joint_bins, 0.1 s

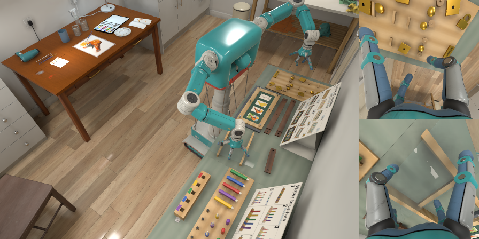R joints 55 84 -76 105 86 -66 -71, 399 -440 38, -1 0 -100, -27 96 0, 104, tips 0 -59 123, 90 0 114, 0 58 124, -88 0 115. L joints 72 94 -76 124 -84 76 -62, 359 391 160, 0 0 -100, -29 -96 0, 45, tips 0 29 123, 96 0 109, 0 -29 123, -96 0 108. Torso joints 464. Base. Camera 738 -1179 1246, -46 44 -77, 73 69 -4

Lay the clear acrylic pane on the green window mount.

128 128 128 128 128 128 128 180 128 130 128 125 128 130 128 128 128 128 128 128 128 128 128 128 128 128 128 92 128 128 128 128 128 128 128 128 128 128 128 128 128 128 128 128
